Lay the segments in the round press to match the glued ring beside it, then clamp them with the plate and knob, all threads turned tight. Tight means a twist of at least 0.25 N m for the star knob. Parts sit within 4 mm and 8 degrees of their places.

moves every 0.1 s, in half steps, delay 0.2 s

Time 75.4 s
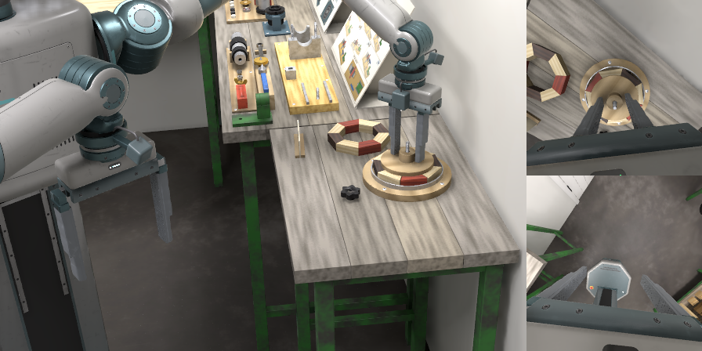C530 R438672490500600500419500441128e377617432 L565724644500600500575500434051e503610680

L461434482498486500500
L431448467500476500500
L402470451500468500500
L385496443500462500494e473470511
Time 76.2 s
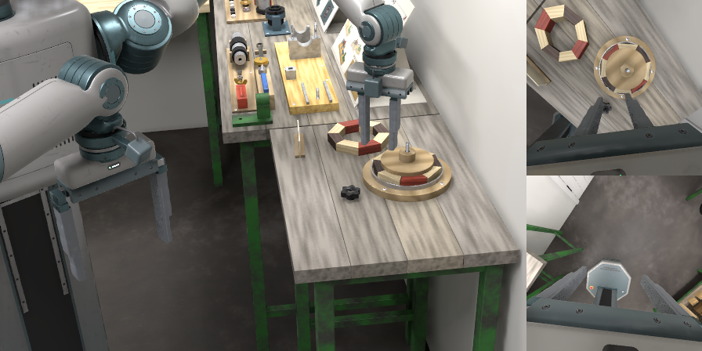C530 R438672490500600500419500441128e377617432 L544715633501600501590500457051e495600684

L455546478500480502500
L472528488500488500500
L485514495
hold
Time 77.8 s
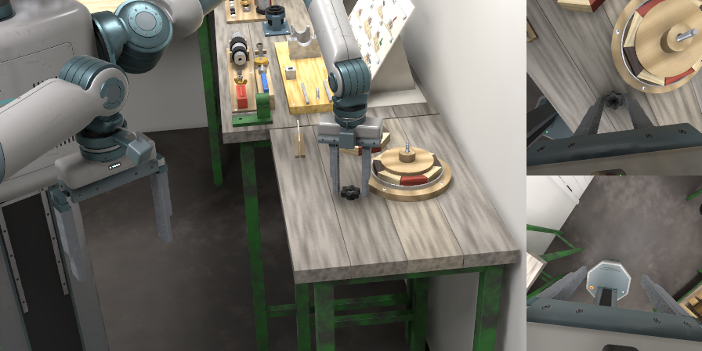C530 R438672490500600500419500441128e377617432 L532737626500600500596500473051e504608679

hold
L498498502500500500460
L498498502500500500460
L498500502500500500462
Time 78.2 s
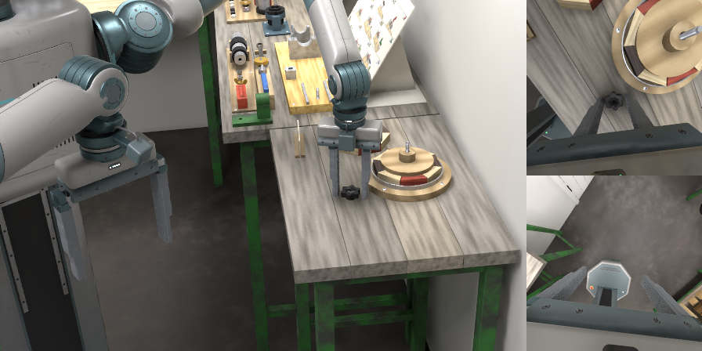C530 R438672490500600500419500441128e377617432 L532738626500600500596500473038e505609679

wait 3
L498488500
L498472500
L502442500500490500500
L505414505500478500500e460466524
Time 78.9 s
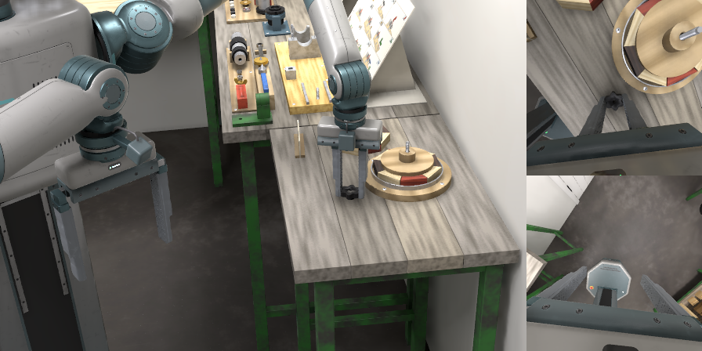C530 R438672490500600500419500441128e377617432 L532736626500600500596500473038e504608679

L520390512500464500500e449460530
L538382522500454500500
L562398533500448500500
L583426542500448500500
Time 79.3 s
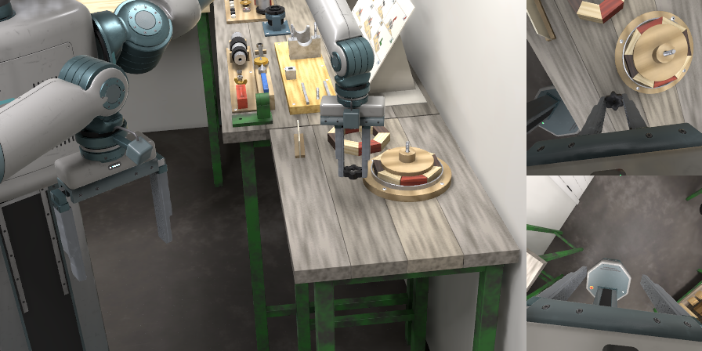C530 R438672490500600500419500441128e377617432 L536720628500600500600500490038e496601684

L600460551500448500500
L609486555500450500500
L601500554500456498500e529528488
L584506546500462498500e529532488
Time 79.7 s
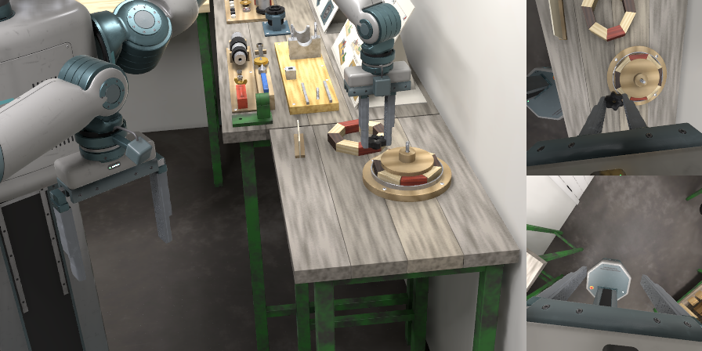C530 R438672490500600500419500441128e377617432 L552711636499600500598501521038e496600684

L561506533501472496500
L538504522500482498500
L518500512500490498500
hold
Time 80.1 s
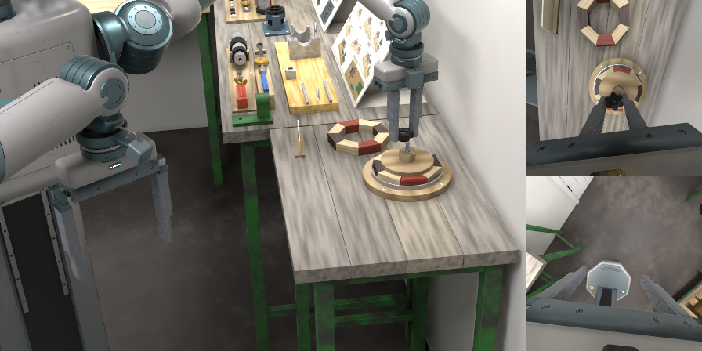C530 R438672490500600500419500441128e377618432 L564712642500600500592501539038e500605682

hold
hold
L498498500
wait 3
L498498500
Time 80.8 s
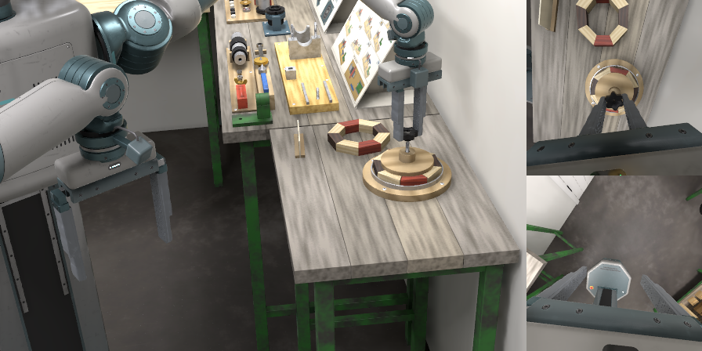C530 R438672490500600500419500441128e377618432 L565713643500600500591500541038e500605682

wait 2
L498498500
L496500499
L496504499
L496508499
L498510500
L498510502
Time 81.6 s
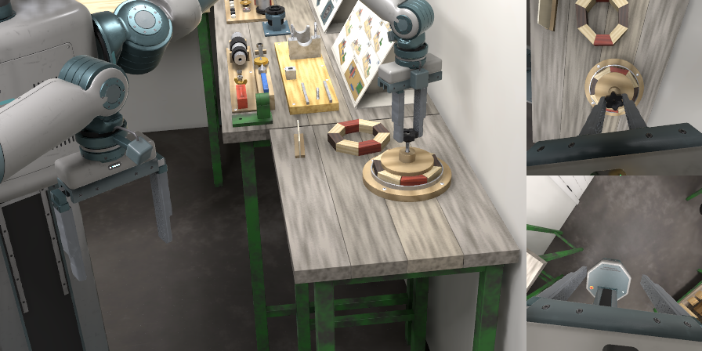C530 R438672490500600500419500441128e377618432 L565714643500600500591500541038e501605681

L498512502
L498514500
L498512500
L498510500
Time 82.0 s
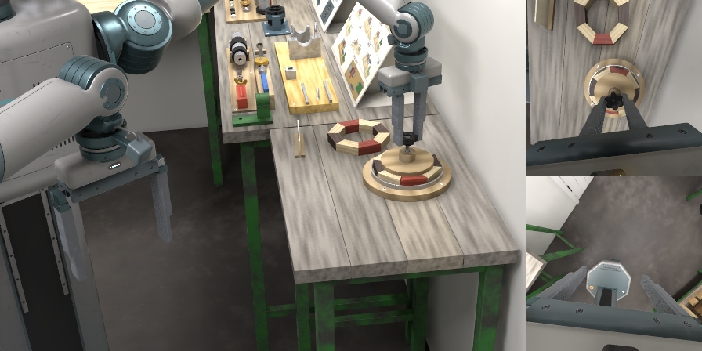C530 R438672490500600500419500441128e377618432 L565716643500600500591500541038e501606681

L498510500
L498512500
L498512500
L496512499
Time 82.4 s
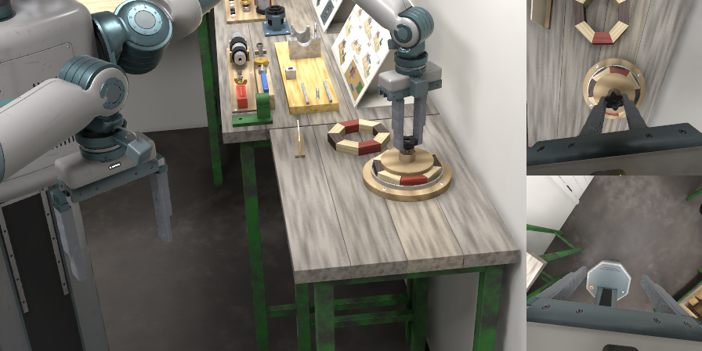C530 R438672490500600500419500441128e377618432 L565718643500600500591500541038e502607681

L498498500
hold
hold
hold
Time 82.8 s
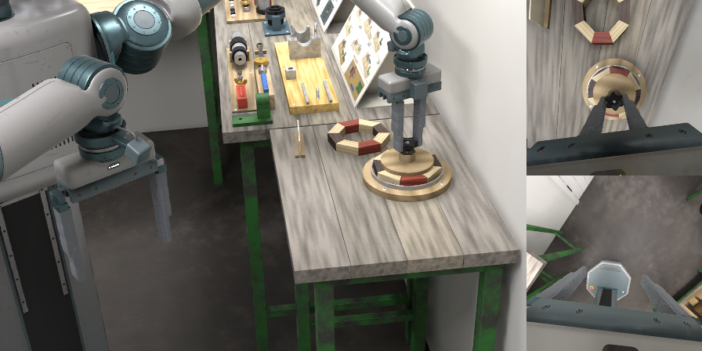C530 R438672490500600500419500441128e377618432 L565719643500600500591500541038e502607680

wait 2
L498498498500516500500
L498498498500536500500
L498500498500572500500
L498500498500602500500
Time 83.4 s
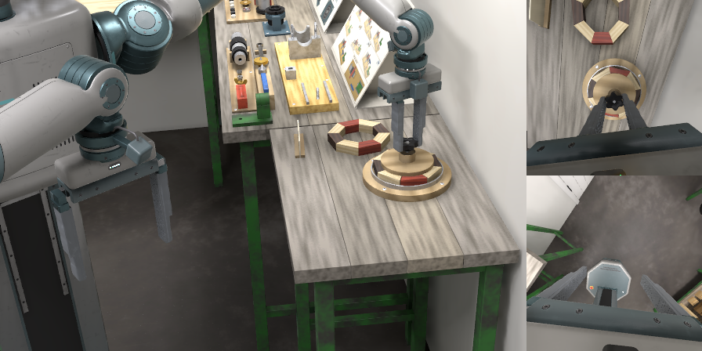C530 R438672490500600500419500441128e377618432 L565719643500600500593500537038e502607680

L498500498500624500500
L498500498500632500500
L498500498500636500500e499518506
L498498498500636500500
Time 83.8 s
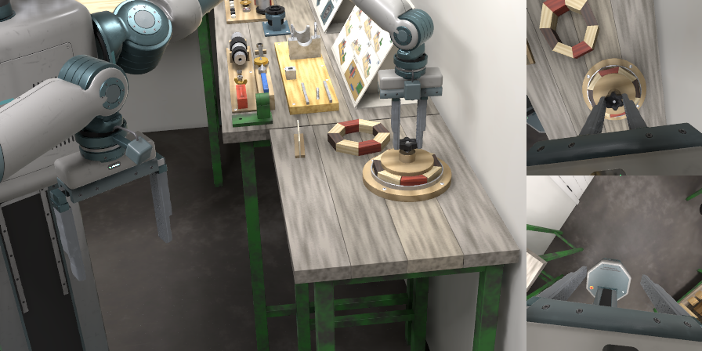C530 R438672490500600500419500441128e377618432 L565719643500600500598500480038e502608681

L498498498500636500500
L498498498500636500500
L498498498500636500500
L498498498500636500500
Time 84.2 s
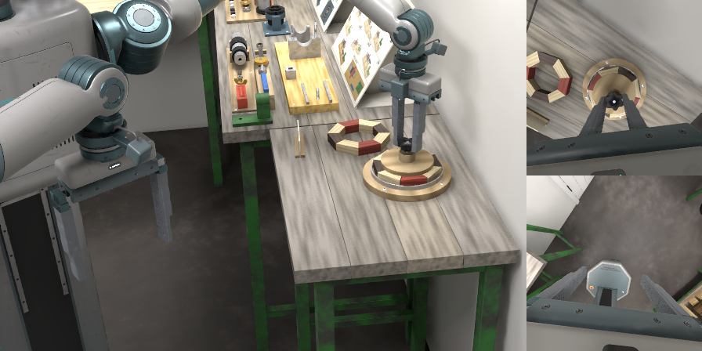C530 R438672490500600500419500441128e377618432 L565719643500600500554500416038e502610682

L498498498500634500500e499514504
L498498498500634500500
L498498498500636500500
L498498498500636500500
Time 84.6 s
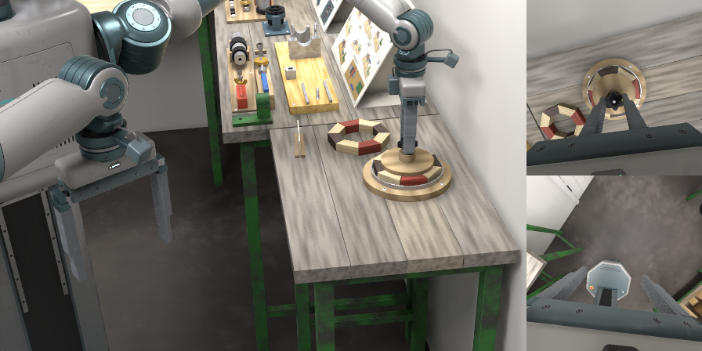C530 R438672490500600500419500441128e377618432 L565719643500600500479500402038e501611683

L498498498500636500500
L498498498500636500500e502516502
L498498498500636500500
L498498498500636500500
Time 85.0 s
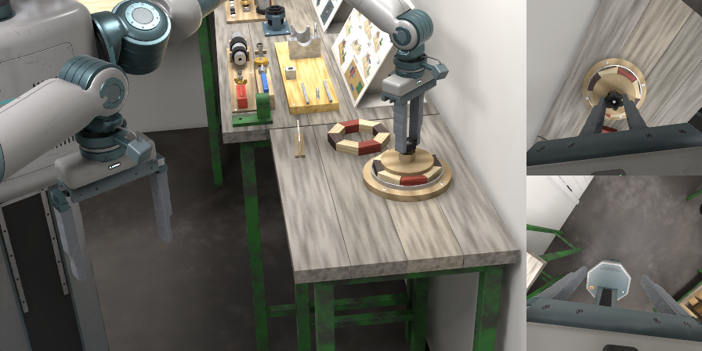C530 R438672490500600500419500441128e377618432 L565719643500600500416500447038e501612683

L498498498500636500500
L498498498500636500500
L498498498500634500500e502512500
L498498498500634500500
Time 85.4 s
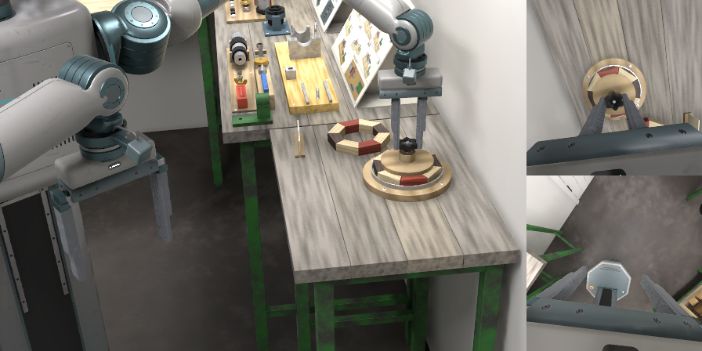C530 R438672490500600500419500441128e377618432 L565719643500600500403500523038e500614684

L498498498500636500500
L498498498500636500500
L498498498500636500500
L498498498500632500500e502510500
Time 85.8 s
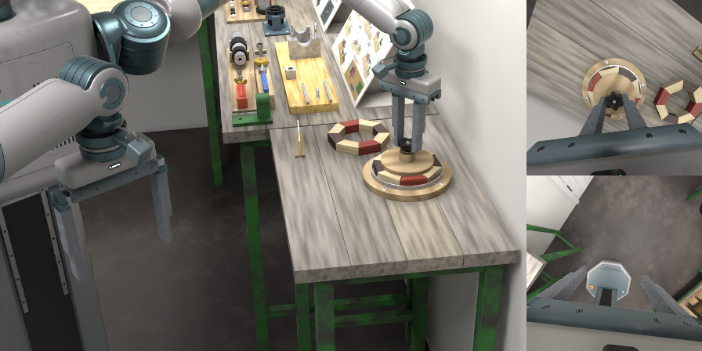C530 R438672490500600500419500441128e377618432 L565719643500600500447500585038e500615684

L498498498500614500500
L498498498500588500500
L498498498500554500500
L498498498500528500500
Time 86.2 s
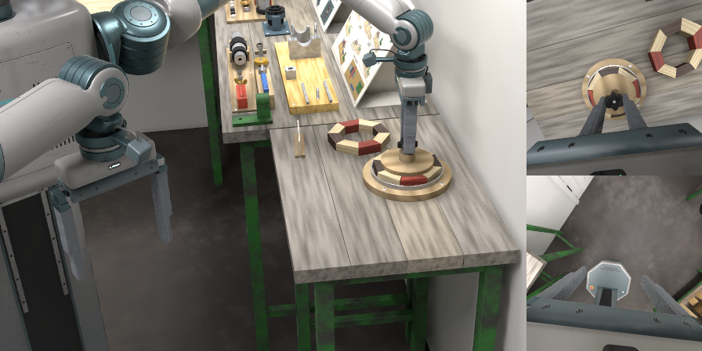C530 R438672490500600500419500441128e377618432 L565719643500600500517500599038e500616685

hold
hold
hold
L498498498500486500513
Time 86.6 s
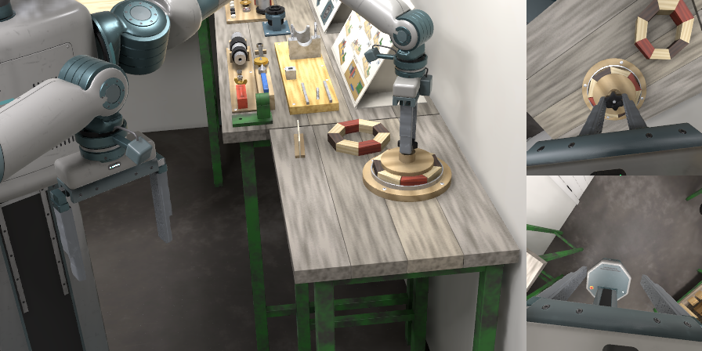C530 R438672490500600500419500441128e377618432 L565719643500600500534500594038e500616685

L498498500500464500500
L498498502500428500500e502502498
L496498501500394500500
L496496501500372500500
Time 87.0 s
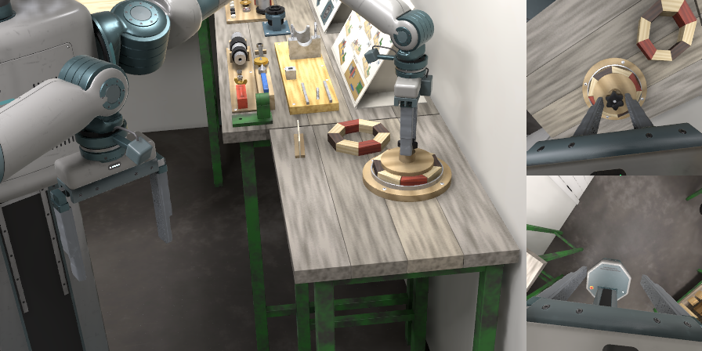C530 R438672490500600500419500441128e377618432 L566719643500600500522500598051e500616684

L496496501500364500500
L498496500500362500500e505502497
L498498500502362500500
L498498500500362500500
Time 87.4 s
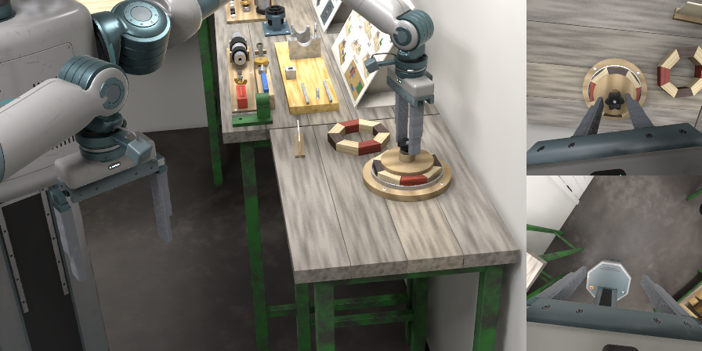C530 R438672490500600500419500441128e377617432 L565719643500600500451500587051e500614684

L498498502500362500500
L496498501500362500500
L498498500500362500500
L498498500500360500500e505498495
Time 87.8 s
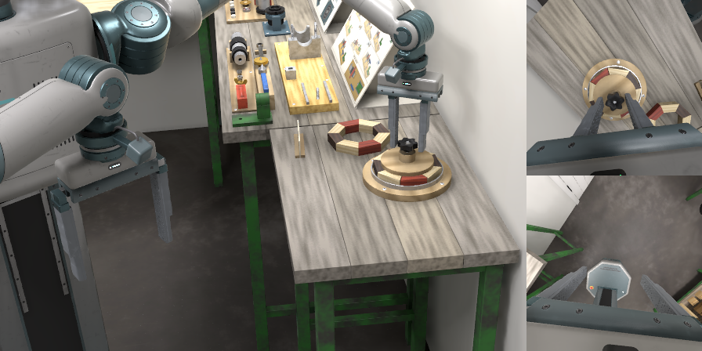C530 R438672490500600500419500441128e377617432 L565719643500600500403500524051e500614684

L498496500500360500500
L496498501500360500500
L496496501500362500500
L498498500500362500500e505498495
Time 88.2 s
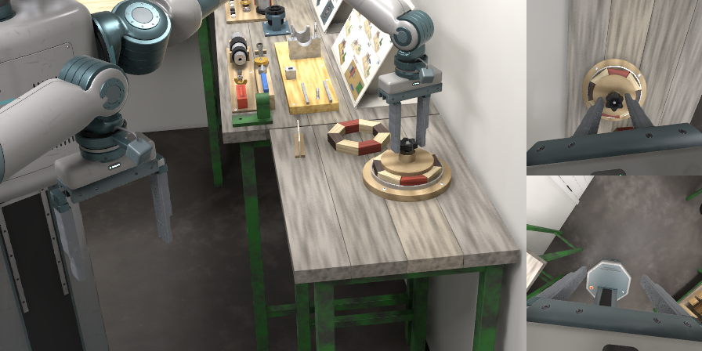C530 R438672490500600500419500441128e377618432 L565719643500600500416500445051e501612683

L498496500500362500500
L498498500500362500500
L498498502500360500500
L498498502500360500500e505496495
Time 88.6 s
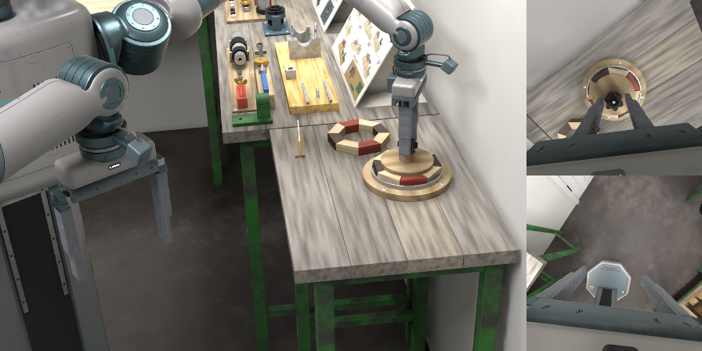C530 R438672490500600500419500441128e377618432 L565719643500600500483500402051e501611682

L498496502500360500500
L498496500500362500500
L496498499500362500500
L498498500500362500500
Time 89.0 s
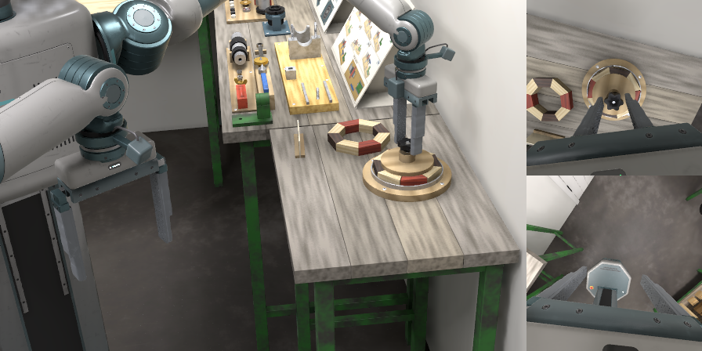C530 R438672490500600500419500441128e377618432 L565719643500600500561500420051e502610682

L496498499500366500500e505496495
L498496502500384498500
L498496502500410498500
L498498502500444498500
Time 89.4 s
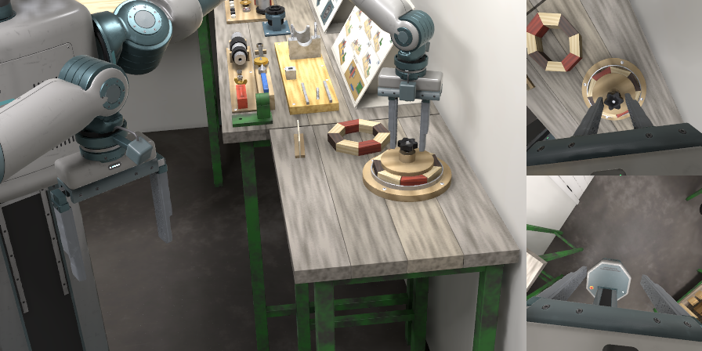C530 R438672490500600500419500441128e377617432 L565719643500600500599501488051e502608681

L498498500498476500460
L498498500498506500460
L498496500500534500461
L498496500500572500500
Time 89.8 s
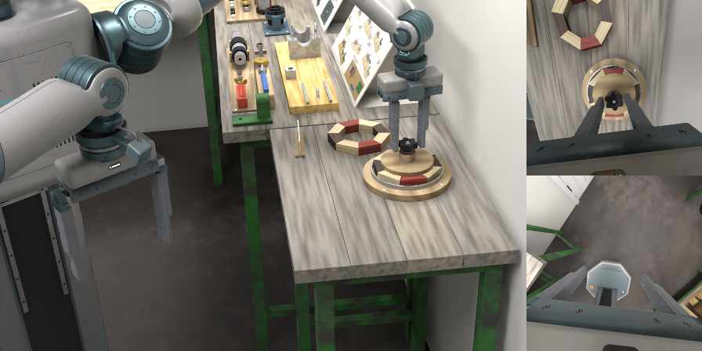C530 R438672490500600500419500441128e377617432 L565719643500600500598500520038e502607681

L498496500500606500500
L498496500500628500500e499518506
L498496500500636500500
L498496500500640500500
